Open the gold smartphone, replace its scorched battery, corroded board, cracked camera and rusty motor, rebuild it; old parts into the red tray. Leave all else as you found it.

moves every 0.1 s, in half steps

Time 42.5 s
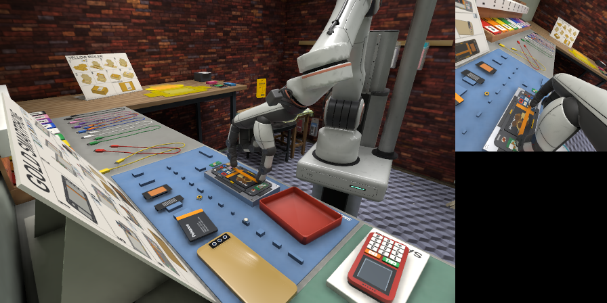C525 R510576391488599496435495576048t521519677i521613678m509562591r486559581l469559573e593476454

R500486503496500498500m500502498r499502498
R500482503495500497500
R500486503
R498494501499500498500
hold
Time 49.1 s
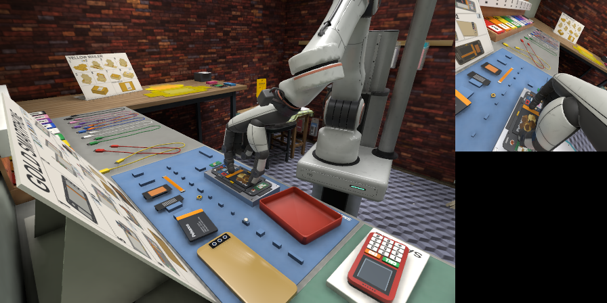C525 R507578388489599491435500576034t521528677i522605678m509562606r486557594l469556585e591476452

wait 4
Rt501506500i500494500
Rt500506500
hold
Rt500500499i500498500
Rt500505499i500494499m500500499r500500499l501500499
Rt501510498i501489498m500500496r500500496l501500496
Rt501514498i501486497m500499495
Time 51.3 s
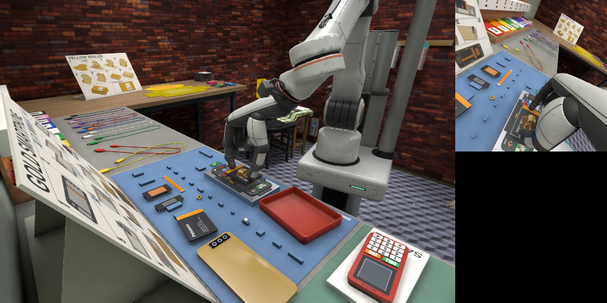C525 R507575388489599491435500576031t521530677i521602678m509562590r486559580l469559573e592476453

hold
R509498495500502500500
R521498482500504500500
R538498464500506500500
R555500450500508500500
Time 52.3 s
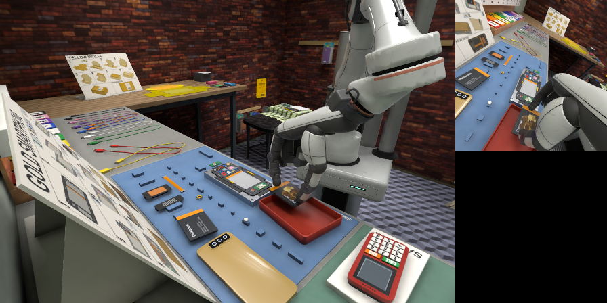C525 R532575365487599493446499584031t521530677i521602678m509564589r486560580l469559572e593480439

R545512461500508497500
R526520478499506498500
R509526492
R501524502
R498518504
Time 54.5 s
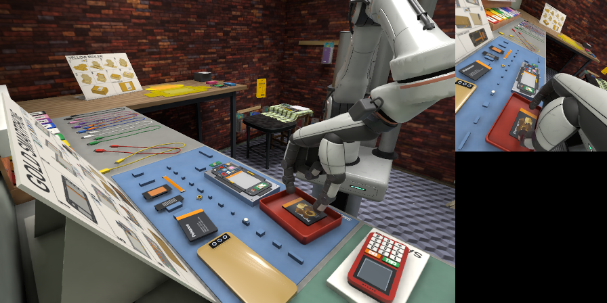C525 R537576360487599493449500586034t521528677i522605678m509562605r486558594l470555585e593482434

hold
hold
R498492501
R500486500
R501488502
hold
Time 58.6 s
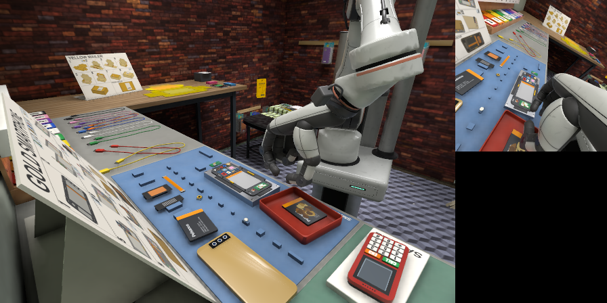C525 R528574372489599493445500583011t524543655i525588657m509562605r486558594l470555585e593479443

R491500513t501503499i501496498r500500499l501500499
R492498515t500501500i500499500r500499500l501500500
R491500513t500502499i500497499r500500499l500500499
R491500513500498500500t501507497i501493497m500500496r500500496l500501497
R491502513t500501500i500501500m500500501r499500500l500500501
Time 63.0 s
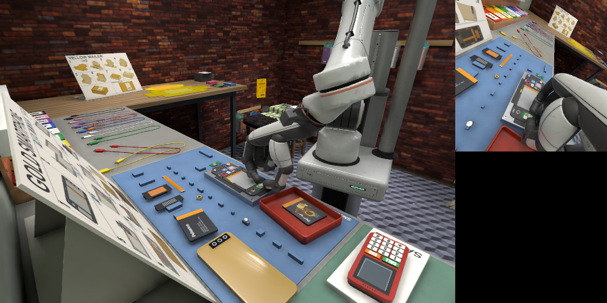C525 R518584381491599493441500581002t524549654i526582656m509561595r486558585l470558577e591478446

R501480502m500500496r500501496l500501497
R501484502m500501496r500501496l500501497
hold
Ri501496498m500502498r499502498l500501498
hold
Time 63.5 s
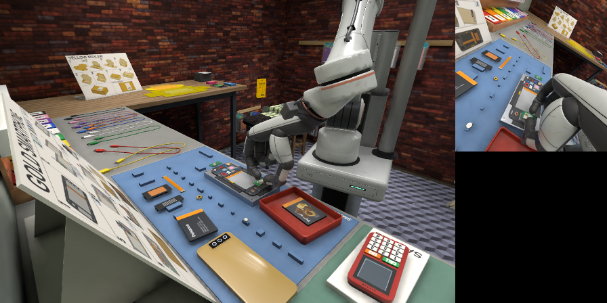C525 R519581381491599493441500581003t524549654i526582656m509563590r486560580l469559573e591478447

R502498499
R512498490500502500500
R526496478500506500500
R541496462500510500500
R555498450500512500500
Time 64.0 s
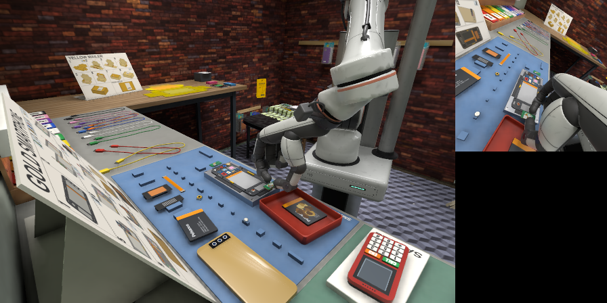C525 R525580374490599494446500584003t524549654i526582656m509564590r486560580l469560572e591479443

R562500444500512500500
R561502445499512498500
R549506455499512498500
R532510470499510498500
R517520486
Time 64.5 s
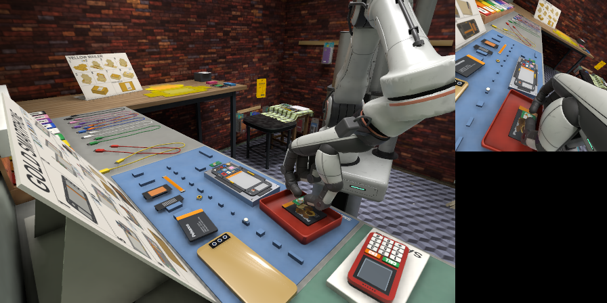C525 R538582362489599495455499589003t524549654i526582656m509564590r485560580l469560572e592483432

R504526499
R498522504
R500512503
R500506503
hold
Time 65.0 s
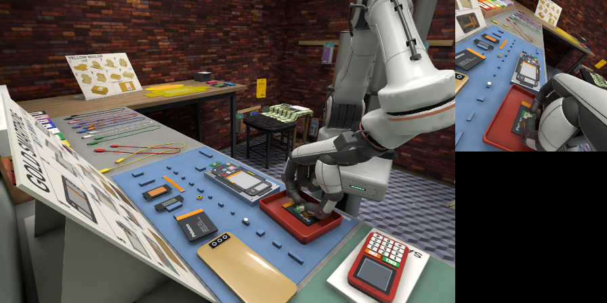C525 R538587362489599495455500589003t524549654i526582656m509564590r485560580l469560572e591484430

hold
Rt500502499i500498499
Rt499500500i500499500
Rt500499500i500501500
Rt500498500i500502500
Rt501497500i500503500
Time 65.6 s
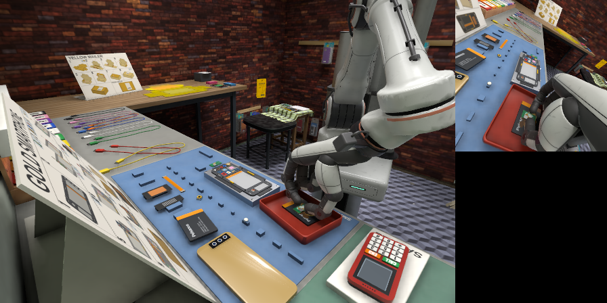C525 R538587362489599494455500589004t524548654i526583656m509564590r485560580l469560572e591484430

Rt500498500i499504500m500499507r500500504l501497504
Rm500498510r500498505l500498504
Rm500498511r500498510l501497508
R500496503m500500508l501499505
R500490503m500500503r500499506
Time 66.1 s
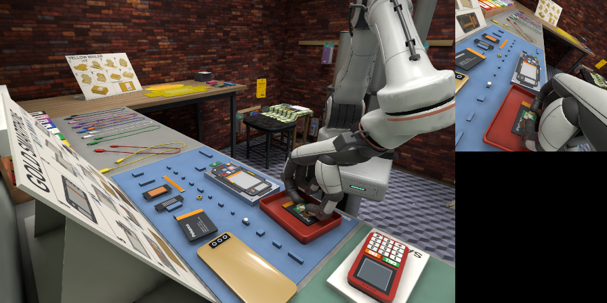C525 R538587362489599494455500589007t524546654i525588656m509561602r486558589l469556580e591484430

R500480503m499501503r500500503l500500502
R500470500r500500503l500500502
R501472502r500500502l500500502
Rl501500502
R500496503m500500501
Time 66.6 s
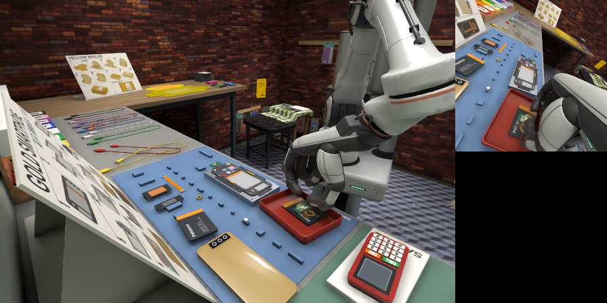C525 R538582362489599494455500589008t524546654i525588657m509562604r486557593l469556583e592483432

Rl501499502
hold
R500496503t500494500i499505500
R500490503t499488500i498511500
R498482504t498484506i497515506
R494472508496496498500t495485514i497516515
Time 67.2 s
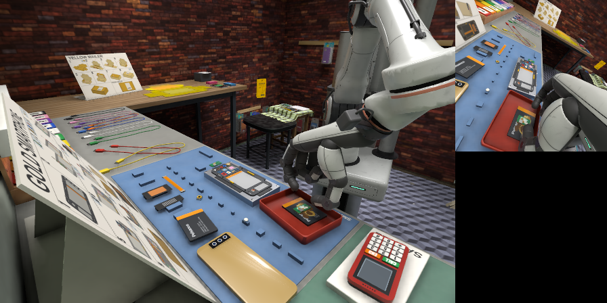C525 R538579362490599494454500589029t523532658i522602661m509562605r486557594l470555585e592483433

R483470520493494498500t498486519i498516519
R470472539492492497500t501487515i500511513
R461480552493492495500t501492508i500506506
R452490560493494495500
R450498562492494497500t499499500i500501500
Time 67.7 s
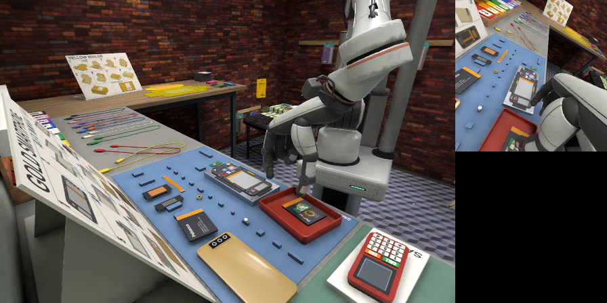C525 R528574374495599486448509585051t521517677i521617678m509562605r486557594l470555585e593478446

R450498562492492497500
R451496563495492497500
R450498562495492497500
R449500560495494497500
R449500563495494497500
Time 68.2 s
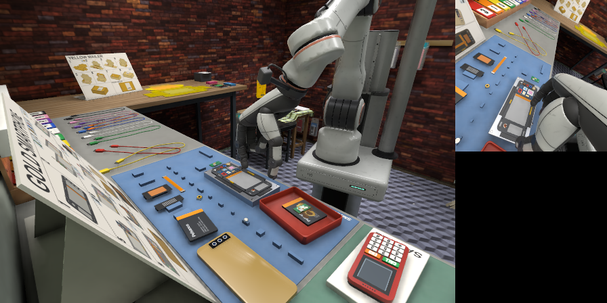C525 R515574390500598479443517580052t521516676i521617678m509562605r486557594l470555585e595475459

R449498563495492497500
R450498562493492498500
R452500557493494498500
R457500551495494497500
R466506540495494497500
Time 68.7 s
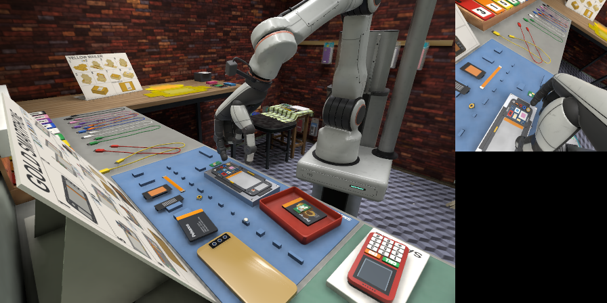C525 R502574405507596473438525574052t521516676i521617678m509562605r486557594l470555585e597474465

R478514527496494498500
R492514512
R498506504500500500500
hold
hold
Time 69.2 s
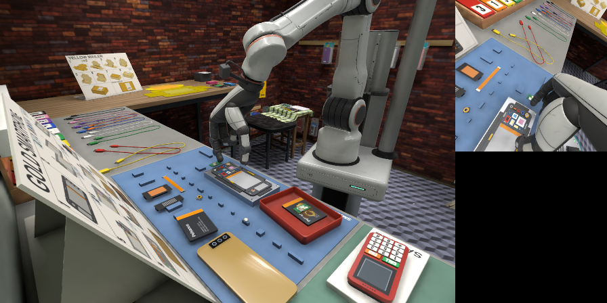C525 R500577407508595471437528572052t521516676i521617678m509562605r486557594l470555585e597474466

hold
hold
hold
R502500499
hold
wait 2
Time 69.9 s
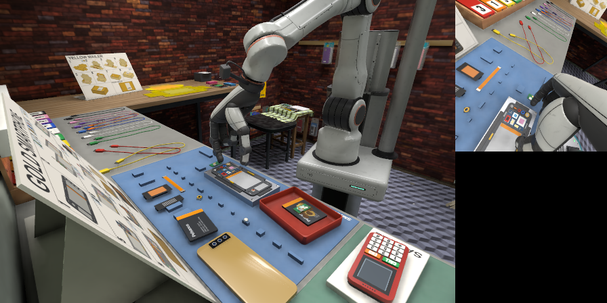C525 R500577407508595471437527573052t521516676i521617678m509562605r486557594l470555585e597474466

R500510500
R498518501
R500516503
R500510503
R494504505
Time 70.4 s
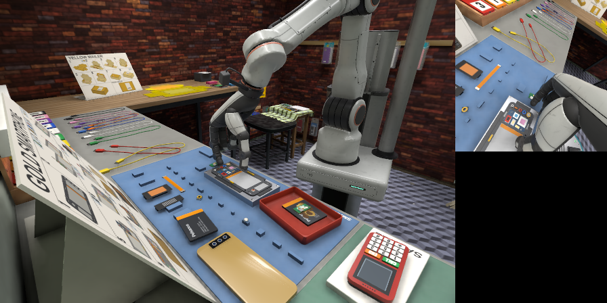C525 R500580407508595471437527573052t521516676i521616678m509562605r486557594l470555585e596474465

R488502510
R482500513
R479500515
R479500515i500503500
R480500517i500504500
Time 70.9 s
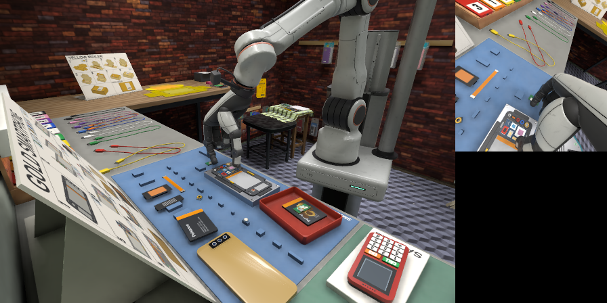C525 R495580411508595471437527572051t521516676i521615678m509562605r486557594l470555585e594475464

R483500514
R486498512
R494486505i500504500
R502474499i500503501
R504478499i500500501
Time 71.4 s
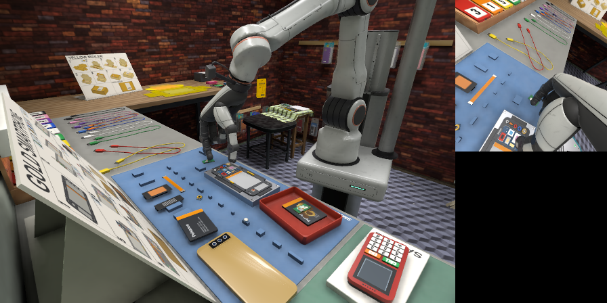C525 R493577413508595471437527573054t521516676i521620678m509562605r486557594l470555585e594475464

Ri500498500
hold
hold
R509506498
R516514497
R511518498
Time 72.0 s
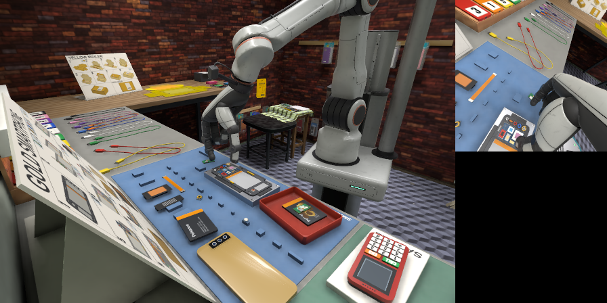C525 R494578412508595471437527573052t521516676i521617678m509562605r486557594l470555585e595474465

R503514500
R497508505
R495502510
R493500514
R493500514
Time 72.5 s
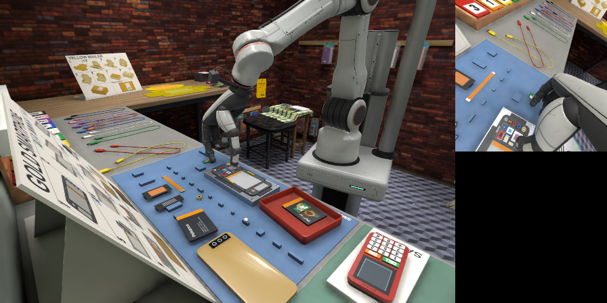C525 R494580414508595471437527573051t521516676i522615678m509562605r486557594l470555585e595474465

R494500511
R495498510i499503500
R498482507i499504500
R505466503
R506472500i501500500
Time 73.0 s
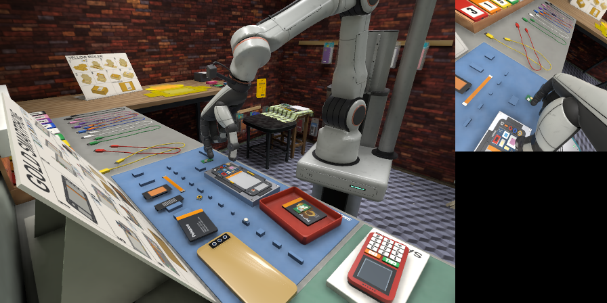C525 R493577416508595471437527573053t521516676i521619678m509562605r486557594l470555585e596474466

hold
R500500500500500500500
Ri500499500
R501498502t500503500i499497500
R500494503501500502500t501506497i500492494
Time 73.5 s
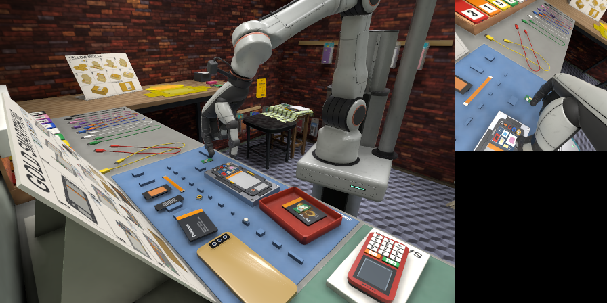C525 R493575416508595471437527573050t521518676i521616678m509562605r486557594l470555585e597474466

R498492504503500503500t501511488i500488485
R494492508504502505500t501511482i502488480
R491496513507502505500t500505488i502490486
R489500515507502505500t501503491i502490494
R487502516507502505500t501507495i501490499
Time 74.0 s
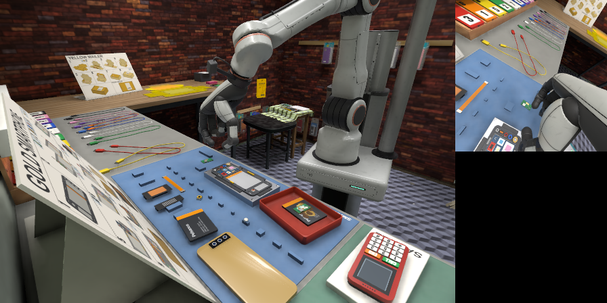C525 R491574419504597476437521575027t523531658i524596657m509562605r486557594l470555585e597474466

R489504518507502505500t502512496
R489506518507502505500t501510498i501494500
R489508515507502505500t501506499i501495500
R489512515507502505500t500501499
R491514513507502505500t500501500
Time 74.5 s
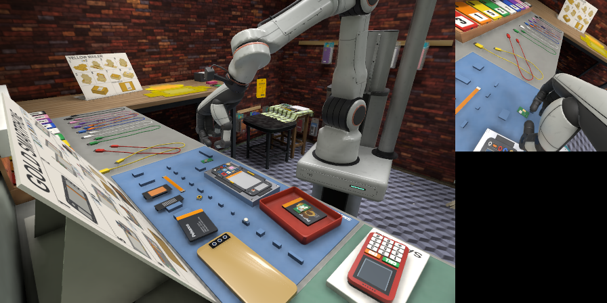C525 R487577424499598482437514577012t524542654i525588657m509562605r486557594l470555585e595474465

R492514512505502506500t500502500
R495516510505502506500t500504500
R497520508507502505500t500501500i500497499l500500499
R497520505508502506500t501505498i501494497m500500497r500500497l500501497
R498522504507502505500t500501499i500499499m500500501r500499500l500501500
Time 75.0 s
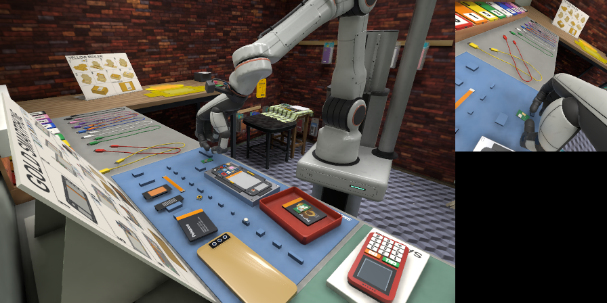C525 R485582426494599488438506578005t525546654i526584655m509561603r486557592l469556583e593475463

R500520503507502505500t500501501i499502501m500500501r500500501
R501518502507502505500t500499501l501500502
R502512499505502503500
R500508500504502502500
R500504500503502503500
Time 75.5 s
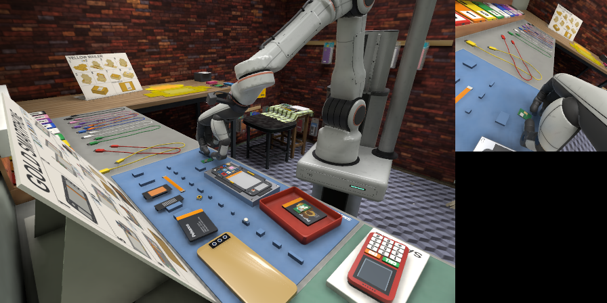C525 R485586426491599493440500580007t525546654i525587657m509561605r486557594l470556585e590475461

hold
hold
hold
R490506501500494500500
R482512500500490500500
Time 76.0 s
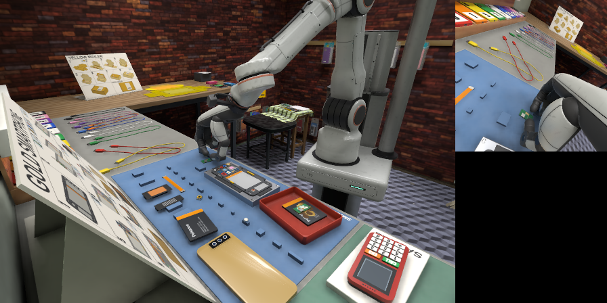C525 R484587426491599493438499578007t525546654i525587657m509561605r486557594l470556585e589475461

R487514500
R496510501
R500504500
hold
hold
Rt500504500i501497500
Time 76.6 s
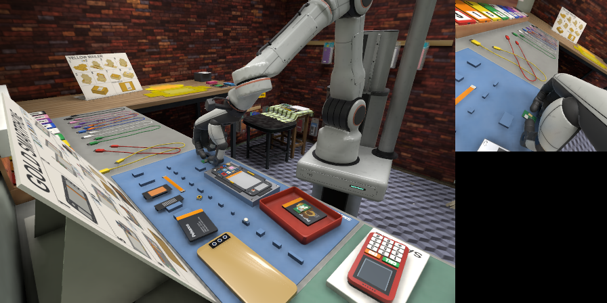C525 R482589426490599493436499577007t525546654i525587657m509561605r486557594l470556585e588476460

Rt500506500i501495500
hold
Rt500503500i500495500
Rt500499499i500498499
R501502502t500502498i500496498m500500497r500500497l500500497
Rm500500495r500500496
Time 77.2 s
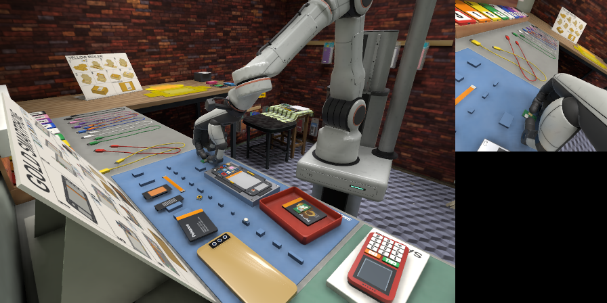C525 R482589426490599493436499577002t525549654i526583657m509561604r486557593l470556584e588476460

Rt500504499r500500496l501500496
R500498500m500500495r500500496l501501496
R500494500m500500496r500500496
R500488500i501496498m500500496r500501496l500501497
R506474495m500500496r500501496l500501497
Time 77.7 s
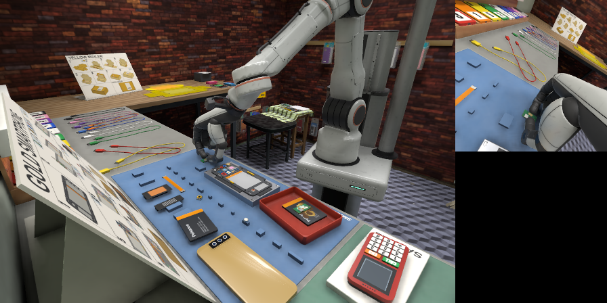C525 R482588426491599493436499577002t524549655i525583657m509562597r486557587l470557578e588476460

R514464485500502500500
R530468464m500501497r500501497l500501497
R545478442500502500500
R559488428500504500500m500501498r499502498
R562496422
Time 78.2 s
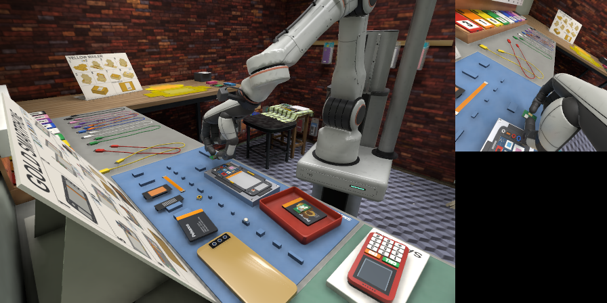C525 R492581414489599493438499579002t524549655i526583657m509563592r486559582l469558574e592475460

R565500420500502497500
R564500421499502496500
R564500421
R564500421497502497500
R561502426
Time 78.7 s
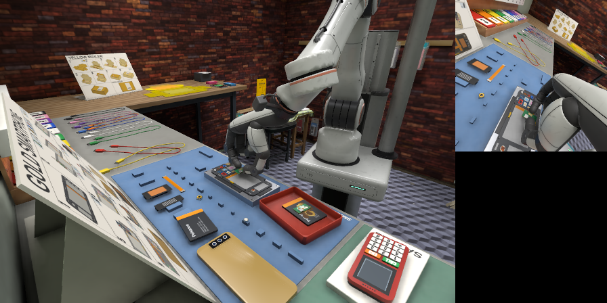C525 R509581392490599494440499580002t524549655i526583657m509563592r486559582l469558574e591477452

R553502436499502498500
R539504453
R525508471
R511506488
R503502497
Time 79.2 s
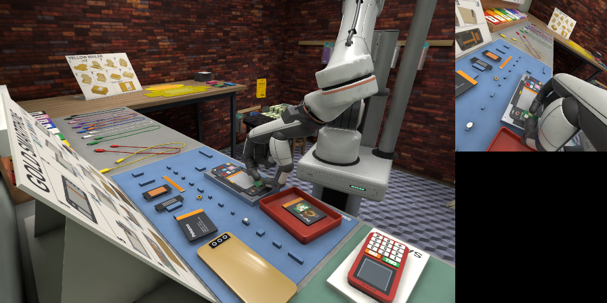C525 R518582381490599494441499581002t524549655i526583657m509563592r486559582l469558574e591478446

R500498500499500498500
hold
hold
R500500503
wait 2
R500498503
hold
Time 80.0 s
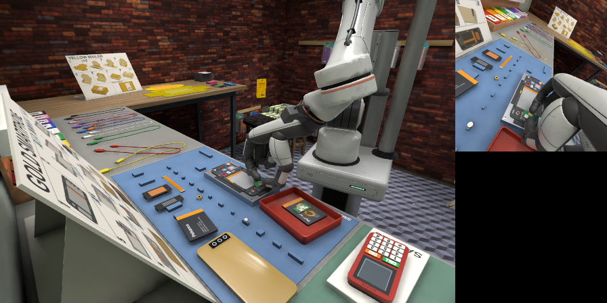C525 R518582381490599494441499581002t524549655i526583657m509563592r486559582l469558574e591478446

hold
hold
R498502501505494490500
R500506500510486484500
R498508501507490486500
R498506501
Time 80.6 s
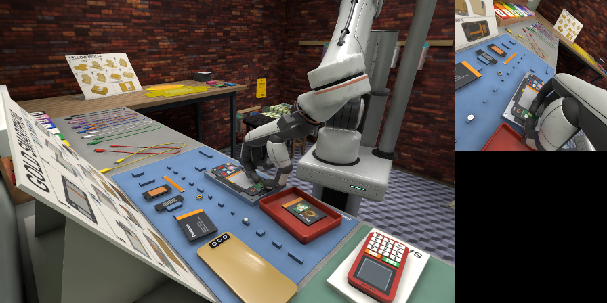C525 R519584381499600498436501577002t524549655i526583657m509563592r486559582l469558574e589479444

R500502500
R502500499
R500500500498498501500t501505497i500497499r500501499
R498500501498498504500
R498502501495500507500
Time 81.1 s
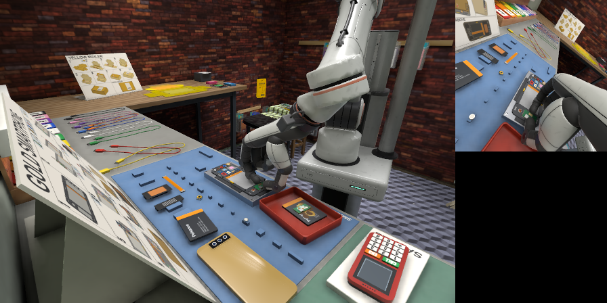C525 R518584381498600497436501576003t524549655i526583656m509563592r486560581l469558574e589479444

R501502502492500509500
R503502503492500507500
R501502504495500504500
hold
hold
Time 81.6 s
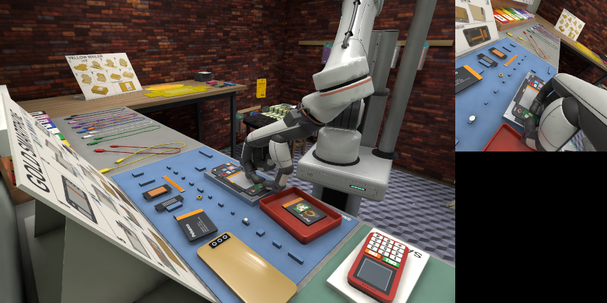C525 R518584380492599492435501576002t525549654i525583656m509563592r486560581l469558574e591478447

R500500503497500500500
R500500503493498501500
R501500502
hold
hold
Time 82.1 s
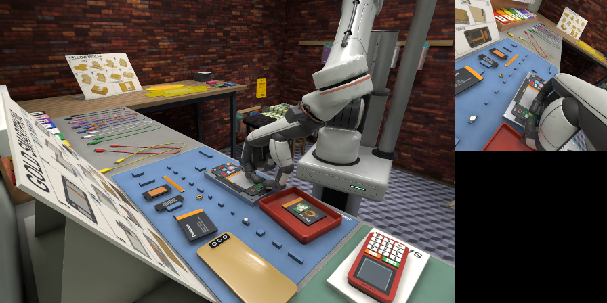C525 R518584380492599489435503576002t525550654i525583657m509563592r486560581l469558574e592477449

hold
hold
R501500502500498500500
R500500503
R501500502500498500500
hold
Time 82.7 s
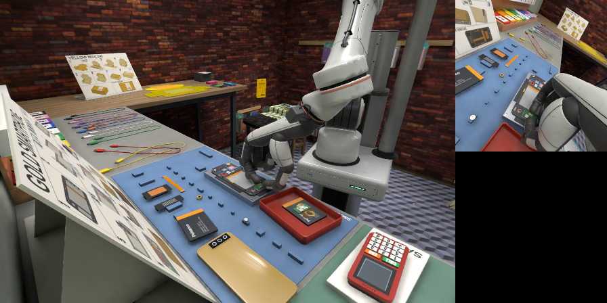C525 R518584380492599489434503575002t525550654i525583657m509563592r486560581l469558574e592477449

hold
R500502500
hold
hold
Rt500502499i500498499
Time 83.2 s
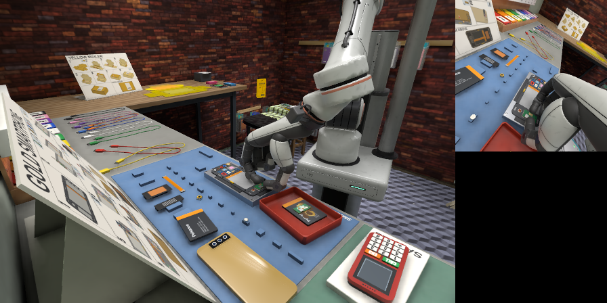C525 R519584380492599489434502575002t525550654i525583657m509563592r486560581l469558574e592477449

Rt500499500i500499500
Ri500501500
Rt500498500i500502500
Rt500497500i499503500
Rt500498500i499503501
